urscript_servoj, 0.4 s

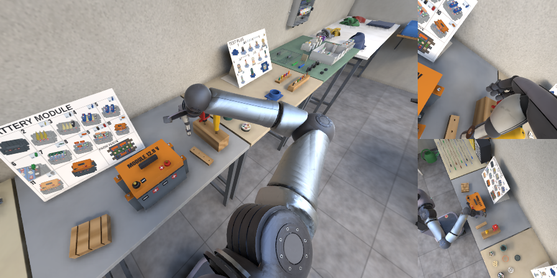R joints 122 90 68 122 -116 -77 63, 457 -332 228, 5 5 -100, 89 -46 2, 77, tips 13 -5 105, 17 85 105, 3 85 105, -11 85 102. Torso joints 824. Base. Head -48 49. Camera 102 -61 644, 44 -49 -75, -75 -66 0
servoj([2.1334, 1.5625, 1.1949, 2.1333, -2.0210, -1.3456, 1.0958])
rq_move(10)
set_thumb([0.013, -0.005, 0.105])
set_index([0.017, 0.085, 0.105])
set_middle([0.003, 0.085, 0.105])
set_ring([-0.011, 0.085, 0.102])
set_torso([0.824])
set_base([0.000, 0.000, 0.0000])
set_head([-0.8445, 0.8466])

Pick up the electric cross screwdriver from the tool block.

servoj([2.1379, 1.2752, 1.1761, 1.6405, -2.0375, -1.6367, 1.4702])
rq_move(33)
set_thumb([0.012, -0.002, 0.105])
set_index([0.017, 0.080, 0.106])
set_middle([0.003, 0.083, 0.105])
set_ring([-0.011, 0.080, 0.102])
set_base([0.000, 0.000, -0.0001])
set_head([-0.8421, 0.8453])
